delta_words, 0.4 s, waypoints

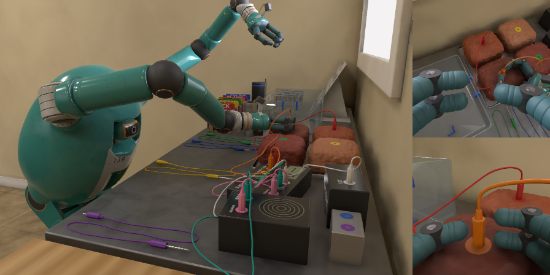R 282 244 1110, 98 5 20, 20 -6 -98, 23, tips 0 -21 131, 12 19 130, -12 19 130. L 245 -3 1261, 49 67 -56, -75 0 -66, 22, tips 0 20 130, 12 -19 131, -12 -20 131. Base. Camera 346, 0 26 97, 100 1 0

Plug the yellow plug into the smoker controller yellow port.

R left 13 up 3 near 2 tipaway 0 open 1t500500499i500500500m500500500 L right 0 close 1t500501500i500499500m500500500 B500500500
